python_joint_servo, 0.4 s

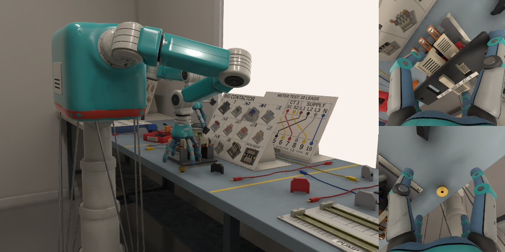R joints 73 37 -99 122 64 -70 -78, 283 -117 56, 0 0 -100, -100 -7 0, 126, tips 0 -73 123, 73 0 123, 0 72 123, -73 0 123. L joints 73 24 -74 97 -105 88 -2, 396 29 141, 1 0 -100, 4 -100 0, 126, tips 0 96 108, 48 0 124, 0 -92 112, -72 0 123. Torso joints 538. Base. Camera -297 -1329 381, 44 88 -15, 89 -45 0
right.servo_j([1.273, 0.641, -1.730, 2.132, 1.111, -1.219, -1.364])
right.gripper.move(0.126)
right.move_thumb(0.000, -0.073, 0.123)
right.move_index(0.073, 0.000, 0.123)
right.move_middle(0.000, 0.072, 0.123)
right.move_ring(-0.073, 0.000, 0.123)
left.servo_j([1.273, 0.424, -1.287, 1.690, -1.835, 1.538, -0.037])
left.gripper.move(0.126)
left.move_thumb(0.000, 0.096, 0.108)
left.move_index(0.048, 0.000, 0.124)
left.move_middle(0.000, -0.092, 0.112)
left.move_ring(-0.072, 0.000, 0.123)
torso.move(0.538)
base.move(0.000, 0.000, 0.000)

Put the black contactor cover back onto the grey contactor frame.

right.gripper.move(0.109)
right.move_thumb(0.000, -0.060, 0.123)
right.move_index(0.061, 0.000, 0.123)
right.move_middle(0.000, 0.060, 0.123)
right.move_ring(-0.060, 0.000, 0.123)
left.servo_j([1.276, 0.421, -1.292, 1.684, -1.836, 1.546, -0.029])
left.move_thumb(0.002, 0.093, 0.111)
left.move_index(0.019, 0.000, 0.118)
left.move_middle(0.002, -0.087, 0.116)
left.move_ring(-0.041, 0.000, 0.128)
